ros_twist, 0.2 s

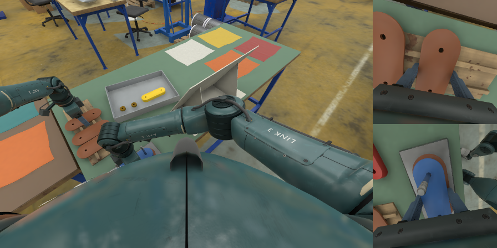R 297 201 878, 0 0 -100, -74 -67 0, 56. L 524 510 860, 1 0 -100, 74 67 0, 71. Base. Head 0 55. Camera 102 0 1420, 57 0 -82, 0 -100 0

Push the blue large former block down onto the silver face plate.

right_twist: {linear: {x: 0.001, y: -0.001, z: -0.015}, angular: {x: 0.00, y: 0.00, z: 0.00}}
right_gripper: {position: 0.053}
left_twist: {linear: {x: 0.000, y: 0.000, z: 0.000}, angular: {x: 0.00, y: 0.00, z: 0.00}}
left_gripper: {position: 0.061}
cmd_vel: {linear: {x: 0.000, y: 0.000}, angular: {z: 0.00}}
head: {pan: 0.00, tilt: 0.00}
